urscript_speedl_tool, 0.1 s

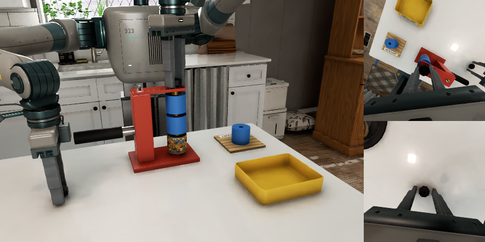R -289 371 550, 0 100 0, -30 0 95, 52. L -22 165 739, 0 100 0, -59 0 -81, 32. Base. Camera 388, -1 35 94, 100 2 0

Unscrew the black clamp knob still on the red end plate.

speedl(in_tool([0.005, 0.001, -0.112, 0.00, 0.00, 0.00]), a=5) # right
rq_move(152) # right
speedl(in_tool([0.000, 0.000, 0.000, 0.00, 0.00, -2.07]), a=5) # left
rq_move(255) # left
set_base([0.000, 0.000, 0.00])
